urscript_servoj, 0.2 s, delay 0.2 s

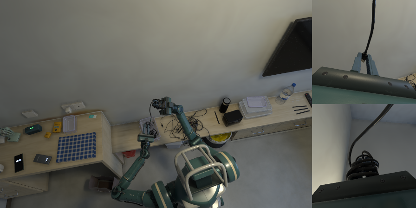R joints 54 -12 -9 88 109 -40 104, 521 30 916, 12 67 73, -88 41 -23, 9. L joints 44 51 -59 122 -24 -36 58, 550 116 606, 90 -43 8, -36 -83 -42, 16. Torso joints 403. Base. Camera -92 217 1998, 48 -15 -86, -40 -91 -7
servoj([0.9422, -0.2026, -0.1635, 1.5418, 1.8991, -0.6997, 1.8109]) # right
rq_move(235) # right
servoj([0.7702, 0.8825, -1.0251, 2.1222, -0.4106, -0.6221, 1.0063]) # left
rq_move(219) # left
set_torso([0.403])
set_base([0.000, 0.000, 0.0000])

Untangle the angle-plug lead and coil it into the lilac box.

servoj([0.9604, -0.1944, -0.1642, 1.5413, 1.8927, -0.6910, 1.8326]) # right
rq_move(255) # right
servoj([0.7695, 0.8818, -1.0241, 2.1214, -0.4116, -0.6204, 1.0071]) # left
rq_move(255) # left
